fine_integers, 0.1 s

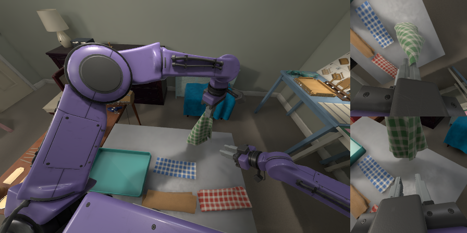R 429 -160 193, 44 63 -64, 82 -57 0, 30. L 512 -48 342, 0 0 -100, 82 -57 0, 5. Base. Camera 126 18 729, 64 15 -75, 23 -97 0
42945,-16006,19306,-22530,-11743,-10512,2962,51156,-4784,34179,27860,14476,-31,453,0,0,0

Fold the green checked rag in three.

42946,-16007,19306,-22530,-11742,-10512,2962,51134,-4782,34193,27853,14472,-25,307,2,0,-1
